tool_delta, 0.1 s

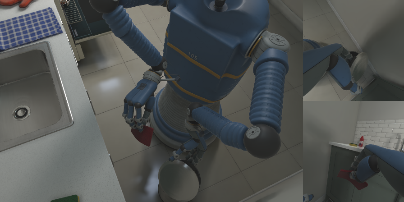R -29 1054 486, -5 77 -63, -65 -51 -57, 0, tips 27 59 198, 38 85 200, 8 82 199, -22 81 194. L 197 1275 385, -55 64 -53, -75 -66 -2, 130, tips 26 3 198, 36 -153 200, 7 -153 200, -22 -154 194. Camera 1863, 2 86 51, 100 -2 0

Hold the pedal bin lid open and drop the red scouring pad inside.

R485452536507510501500t501510497i499492497m500498499r500500500 L522534510500500500499t500501500i500501500m500500500r500500500
